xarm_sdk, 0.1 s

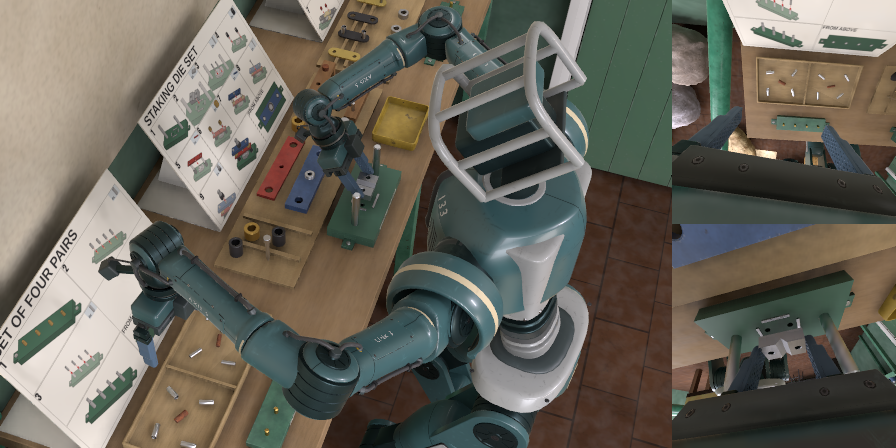R 366 -158 73, -51 -10 -85, 16 -99 3, 56. L 411 436 282, 0 0 -100, 0 -100 0, 110. Base. Camera -191 1102 1608, 28 -57 -77, -89 -46 2
right.set_servo_cartesian([366.0, -157.7, 72.9, 178.2, 31.2, 8.1])
right.set_gripper_position(432)
left.set_servo_cartesian([411.4, 436.4, 282.2, -180.0, 0.0, 0.1])
left.set_gripper_position(850)
base.move(0.0, 0.0, 0.0)

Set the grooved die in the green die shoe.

right.set_servo_cartesian([365.1, -157.5, 70.7, 178.3, 31.2, 8.1])
right.set_gripper_position(354)
left.set_servo_cartesian([411.3, 436.4, 282.2, -180.0, 0.0, 0.1])
base.move(0.0, -0.2, 0.0)
